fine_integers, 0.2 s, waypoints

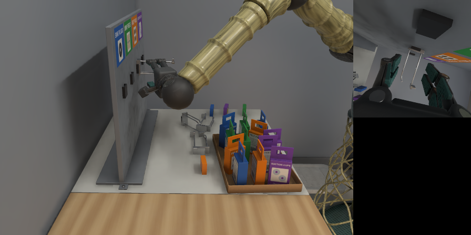R 894 -405 250, -27 -96 -1, 0 -1 100, 62. Camera 1418 489 522, -52 -76 -38, -83 56 -1
89427,-40494,24961,15706,-2145,-2188,6202

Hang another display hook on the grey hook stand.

84530,-37216,21678,19799,-921,-2595,6202
